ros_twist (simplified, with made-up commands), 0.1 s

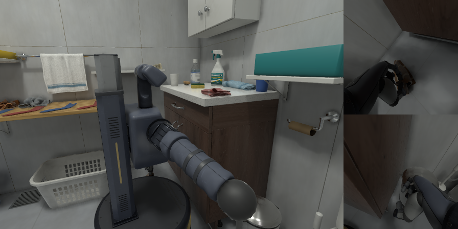R 365 -227 332, 4 50 -87, 100 -8 0, 16, tips 17 25 107, 17 68 108, 7 44 74, -10 40 66, -22 39 59. L 166 429 137, -4 -9 -99, -42 -90 10, 0, tips 18 -38 106, 22 -54 107, 7 -45 62, -10 -43 56, -22 -42 51. Base. Camera -162 -812 1000, 38 89 -26, 91 -41 -3

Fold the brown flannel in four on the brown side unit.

right_twist: {linear: {x: 0.000, y: 0.000, z: 0.000}, angular: {x: 0.00, y: 0.00, z: 0.00}}
right_gripper: {position: 0.017}
right_thumb: {thumb_x: 0.000, thumb_y: 0.000, thumb_z: 0.000}
right_index: {index_x: 0.000, index_y: 0.000, index_z: 0.000}
right_middle: {middle_x: 0.000, middle_y: 0.000, middle_z: 0.000}
right_ring: {ring_x: 0.000, ring_y: 0.000, ring_z: 0.000}
right_little: {little_x: 0.000, little_y: 0.000, little_z: 0.000}
left_twist: {linear: {x: 0.033, y: -0.029, z: -0.001}, angular: {x: -0.06, y: 0.03, z: -0.13}}
left_gripper: {position: 0.001}
left_thumb: {thumb_x: 0.000, thumb_y: 0.000, thumb_z: 0.000}
left_index: {index_x: 0.000, index_y: 0.000, index_z: 0.000}
left_middle: {middle_x: 0.000, middle_y: 0.000, middle_z: 0.000}
left_ring: {ring_x: 0.000, ring_y: 0.000, ring_z: 0.000}
left_little: {little_x: 0.000, little_y: 0.000, little_z: 0.000}
cmd_vel: {linear: {x: 0.000, y: 0.000}, angular: {z: 0.00}}
